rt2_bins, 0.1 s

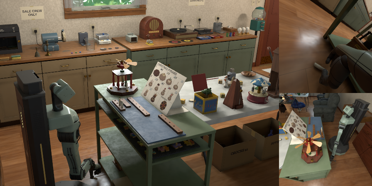R 410 448 29, 0 0 -100, 78 62 0, 12, tips 22 34 129, 23 78 130, 8 52 90, -13 48 80. Base. Camera -416 -1707 1772, 47 79 -38, 86 -51 1

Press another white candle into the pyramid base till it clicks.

0 128 128 128 128 128 128 228 128 128 128 128 128 128 128 128 128 128 128 128 128 128 128
